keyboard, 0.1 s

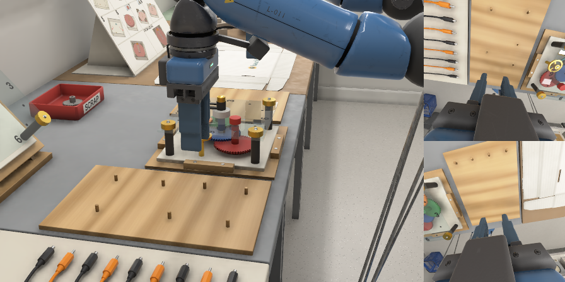R 92 308 1200, 0 100 0, 24 0 97, 34. L -28 308 714, 0 100 0, 24 0 97, 34. Base. Camera 440, -1 40 91, 100 1 0

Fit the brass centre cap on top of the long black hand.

esc
